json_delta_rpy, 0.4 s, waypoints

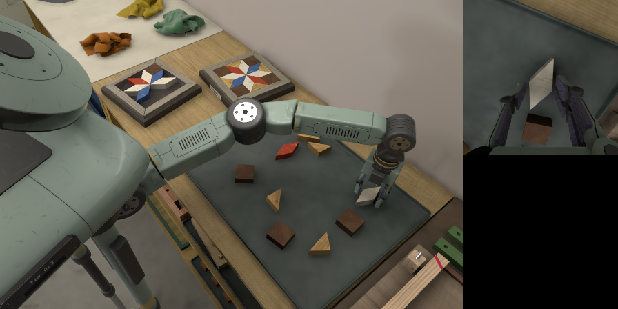R 661 -517 38, 0 0 -100, -2 -100 0, 51. Base. Camera -35 -512 882, 54 36 -76, 55 -83 -1

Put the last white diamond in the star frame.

{"arm": {"position": {"x": 0.2, "y": 0.4, "z": -1.6}, "grip": 0.10}, "base": {"forward": 0.2, "left": -0.2, "turn_left": 0.0}}
